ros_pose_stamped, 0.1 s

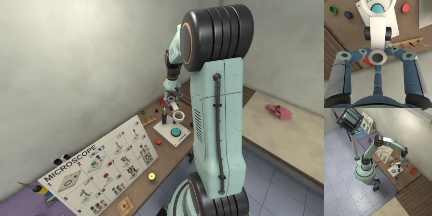R 388 -277 1045, 1 -1 -100, 79 61 0, 35, tips 0 -27 145, 22 12 145, -21 12 144. Base. Camera 29 153 1543, 50 -49 -72, -70 -71 0
pose: {position: {x: 0.3884, y: -0.2768, z: 1.0450}, orientation: {x: 0.440, y: 0.898, z: -0.002, w: 0.005}}
gripper: {position: 0.0351}
thumb: {thumb_x: 0.0000, thumb_y: -0.0272, thumb_z: 0.1453}
index: {index_x: 0.0224, index_y: 0.0122, index_z: 0.1451}
middle: {middle_x: -0.0208, middle_y: 0.0120, middle_z: 0.1440}
base: {forward: 0.0000, left: 0.0000, turn_left: 0.000}

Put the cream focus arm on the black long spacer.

pose: {position: {x: 0.3953, y: -0.2640, z: 1.0560}, orientation: {x: 0.369, y: 0.930, z: 0.000, w: 0.001}}
gripper: {position: 0.0201}
thumb: {thumb_x: 0.0000, thumb_y: -0.0039, thumb_z: 0.1343}
index: {index_x: -0.0047, index_y: -0.0063, index_z: 0.1271}
middle: {middle_x: 0.0034, middle_y: -0.0036, middle_z: 0.1300}
base: {forward: -0.0001, left: -0.0002, turn_left: 0.000}
